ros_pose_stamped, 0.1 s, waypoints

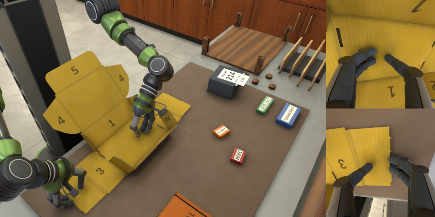R 532 -196 33, -3 15 -99, 19 -97 -15, 33, tips 0 -25 146, 12 25 147, -12 25 147. L 478 101 35, 5 -23 -97, 19 -95 24, 16, tips 0 17 146, 12 -16 147, -12 -16 147. Base. Camera 995 -258 733, -54 49 -68, 67 74 0
right_pose: {position: {x: 0.5324, y: -0.1955, z: 0.0326}, orientation: {x: -0.992, y: -0.098, z: 0.008, w: 0.076}}
right_gripper: {position: 0.0329}
right_thumb: {thumb_x: 0.0000, thumb_y: -0.0253, thumb_z: 0.1457}
right_index: {index_x: 0.0115, index_y: 0.0247, index_z: 0.1469}
right_middle: {middle_x: -0.0115, middle_y: 0.0246, middle_z: 0.1469}
left_pose: {position: {x: 0.4781, y: 0.1012, z: 0.0348}, orientation: {x: 0.988, y: 0.100, z: 0.013, w: 0.120}}
left_gripper: {position: 0.0157}
left_thumb: {thumb_x: 0.0000, thumb_y: 0.0166, thumb_z: 0.1457}
left_index: {index_x: 0.0115, index_y: -0.0162, index_z: 0.1468}
left_middle: {middle_x: -0.0115, middle_y: -0.0162, middle_z: 0.1468}
base: {forward: 0.0000, left: 0.0000, turn_left: 0.000}

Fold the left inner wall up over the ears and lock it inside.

right_pose: {position: {x: 0.5307, y: -0.1858, z: 0.0311}, orientation: {x: -0.992, y: -0.099, z: 0.009, w: 0.081}}
right_gripper: {position: 0.0215}
right_thumb: {thumb_x: 0.0000, thumb_y: -0.0258, thumb_z: 0.1459}
right_index: {index_x: 0.0115, index_y: 0.0228, index_z: 0.1464}
right_middle: {middle_x: -0.0115, middle_y: 0.0229, middle_z: 0.1463}
left_pose: {position: {x: 0.4763, y: 0.1010, z: 0.0218}, orientation: {x: 0.988, y: 0.099, z: 0.011, w: 0.117}}
left_gripper: {position: 0.0323}
left_index: {index_x: 0.0115, index_y: -0.0314, index_z: 0.1509}
left_middle: {middle_x: -0.0115, middle_y: -0.0320, middle_z: 0.1512}
base: {forward: -0.0002, left: 0.0005, turn_left: 0.000}
